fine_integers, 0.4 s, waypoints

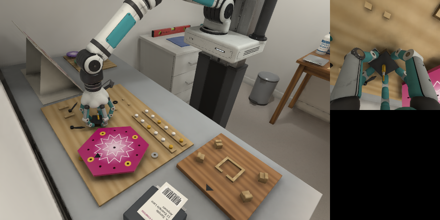R 736 7 831, 0 0 -100, 52 85 0, 57, tips 0 -38 147, 34 -11 147, 20 30 147, -20 30 147, -34 -11 147. Base. Camera 975 635 1378, -56 -57 -60, -75 65 8
73599,684,83105,-8502,-30228,24,5702,0,-3770,14686,3359,-1072,14656,2006,2963,14681,-2047,2966,14680,-3392,-1081,14664,0,0,0

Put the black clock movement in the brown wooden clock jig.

73599,684,83305,-8642,-30218,-3,3987,0,-2375,14165,1698,-584,13945,1252,1414,14009,-1375,1311,13990,-1677,-541,13953,-5,8,-1
